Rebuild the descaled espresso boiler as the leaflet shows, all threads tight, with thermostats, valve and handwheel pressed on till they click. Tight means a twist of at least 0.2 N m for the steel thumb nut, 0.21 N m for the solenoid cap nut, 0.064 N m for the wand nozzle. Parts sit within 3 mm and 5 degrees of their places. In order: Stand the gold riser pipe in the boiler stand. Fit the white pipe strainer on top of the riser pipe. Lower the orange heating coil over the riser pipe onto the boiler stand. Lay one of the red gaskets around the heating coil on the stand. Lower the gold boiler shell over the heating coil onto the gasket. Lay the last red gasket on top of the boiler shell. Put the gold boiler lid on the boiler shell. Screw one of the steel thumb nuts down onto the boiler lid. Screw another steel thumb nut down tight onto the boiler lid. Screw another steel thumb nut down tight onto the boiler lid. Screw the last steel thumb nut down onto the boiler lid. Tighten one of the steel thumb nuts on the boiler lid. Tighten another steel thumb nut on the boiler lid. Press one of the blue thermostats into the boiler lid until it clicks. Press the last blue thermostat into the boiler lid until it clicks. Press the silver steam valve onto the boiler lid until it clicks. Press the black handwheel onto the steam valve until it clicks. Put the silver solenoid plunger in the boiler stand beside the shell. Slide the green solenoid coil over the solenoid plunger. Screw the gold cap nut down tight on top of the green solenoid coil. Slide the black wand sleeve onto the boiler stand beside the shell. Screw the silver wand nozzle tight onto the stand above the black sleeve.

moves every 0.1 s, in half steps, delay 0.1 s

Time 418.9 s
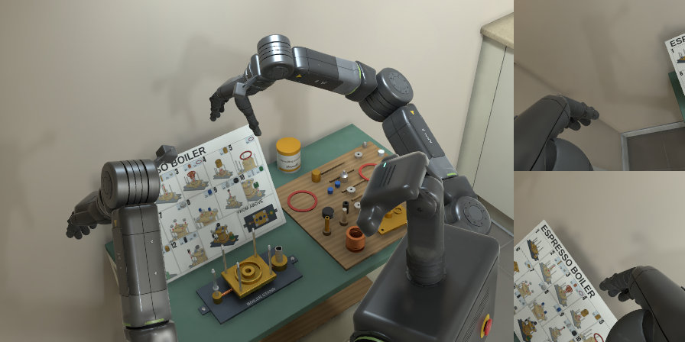C541 R478710531499600501417499556096t515488623i521606624m504606625r487607622l472604602e563703540 L427699436500600501583501444096t515512623i521394624m504394625r487393622l472396602e459706367

R502456499e504454488 L501456502e505462511
R502460499e502458488 L500458500e505466511
R503466501e501464491 L500464500e504470509
R501470502e501468493 L501468502e501474508
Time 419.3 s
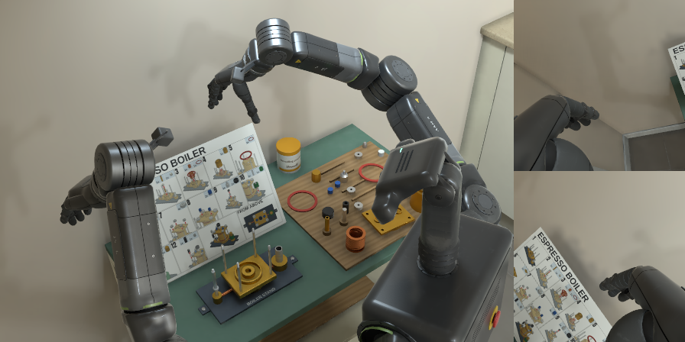C541 R477702531499600501417499556096t515488623i521606624m504606625r487607622l472604602e564694538 L427690436500600501583501444096t515512623i521394624m504394625r487393622l472396602e460699369

R501466502500500500500e500464494 L501466502e502472510
R500460500e499460492 L501460502500500500500e501470513
R500462500e501458493 L503462501e501472513
R501474502500500500500e503468497 L503476501e498482512
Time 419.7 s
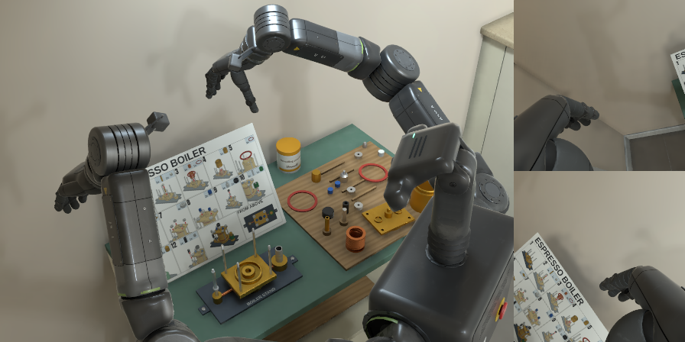C541 R477695532500600500417499556096t515488623i521606624m504606625r487607622l472604602e564687536 L426683437500600501583500444096t515512623i521394624m504394625r487393622l472396602e461693371

Re499484498 L500488500497500499500e494498516
L498496501
hold
hold
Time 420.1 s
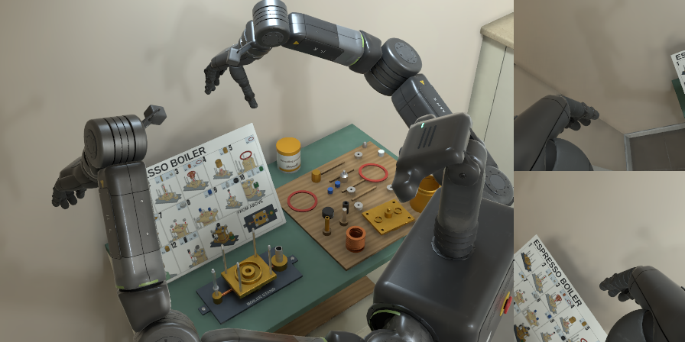C541 R477693532500600500417500556096t515488623i521606624m504606625r487607622l472604602e565682536 L426681437501600500583499444096t515512623i521394624m504394625r487393622l472396602e460691374

R506494498500500500500
hold
E497502
E479513
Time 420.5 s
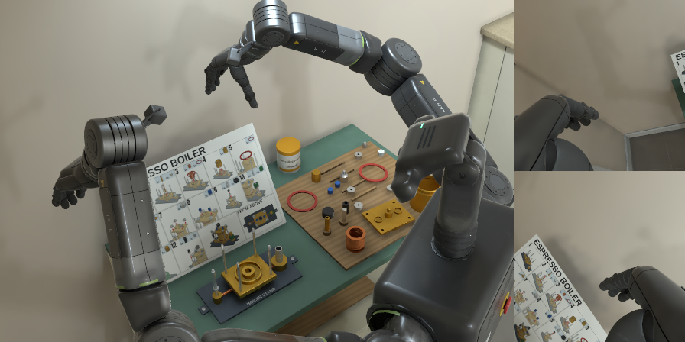C541 R477693532500600500417500556096t515488623i521606624m504606625r487607622l472604602e565682536 L426681437501600500583499444096t515512623i521394624m504394625r487393622l472396602e460691374

E449532
R502498499 E415553
E391568
E385572
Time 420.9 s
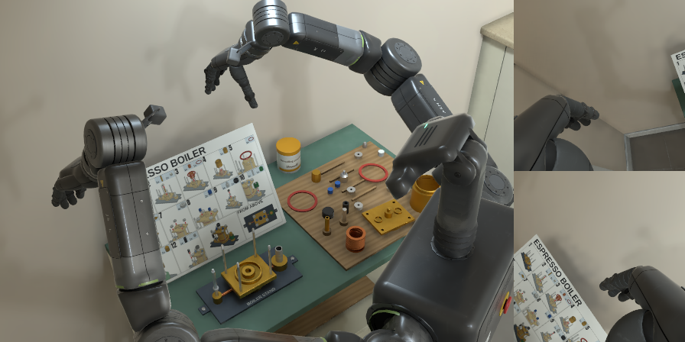C541 R477693532500600500417500556096t515488623i521606624m504606625r487607622l472604602e565682536 L426681437501600500583499444096t515512623i521394624m504394625r487393622l472396602e460691374

E399564
E430544
hold
hold
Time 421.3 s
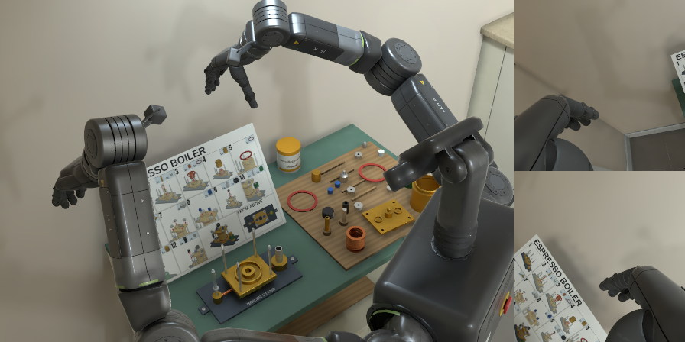C541 R477693532500600500417500556096t515488623i521606624m504606625r487607622l472604602e565682536 L426681437501600500583499444096t515512623i521394624m504394625r487393622l472396602e460691374

hold
hold
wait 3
Rm500497500
Ri498500500m500480498r500487501l500497502
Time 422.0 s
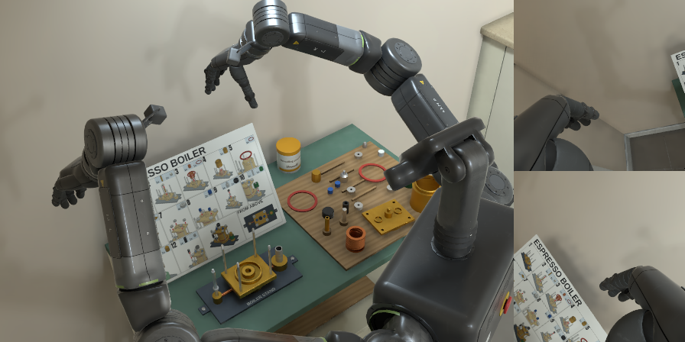C541 R477693532500600500417500556096t515488623i521606624m504606625r487607622l472604602e565682536 L426681437501600500583499444096t515512623i521394624m504394625r487393622l472396602e460691374

Ri496500500m501453483r500460494l502476507
Ri495500500m502445459r502439468l506444494
Rm502461454r503450451l507440465
Ri498500500m501485468r502476457l504463454
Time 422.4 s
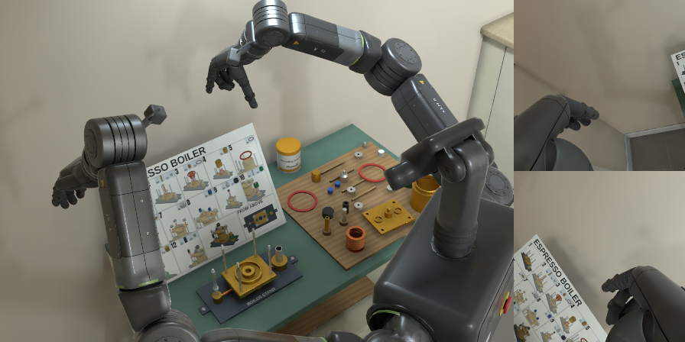C541 R477693532500600500417500556075t515488623i517605624m505551596r488552603l476560605e565682536 L426681437501600500583499444096t515512623i521394624m504394625r487393622l472396602e460691374

Rr501495479l501492467
Rm500500496l500501486
Rt500501500i500499500r500501494l501501494
Rt500506501i500493501r500501495 L502500504503510499500
